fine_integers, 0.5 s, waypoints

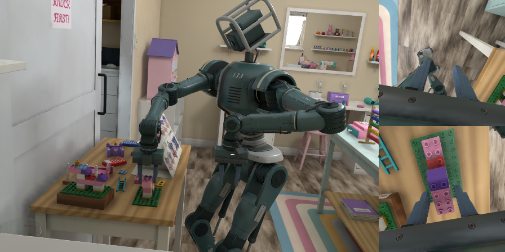R 504 79 89, -5 -8 -100, -86 51 0, 44. L 304 324 153, -1 1 -100, 85 -53 -1, 42. Base. Camera 1020 1299 638, -47 -85 -24, -88 47 8
50440,7879,8890,15148,-26536,690,4447,30415,32439,15272,-27324,-15221,51,4177,0,0,0

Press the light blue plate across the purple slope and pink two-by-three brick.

50412,5785,12342,13743,-27370,574,4447,30412,32446,15259,-27320,-15224,53,4177,-3,-9,0
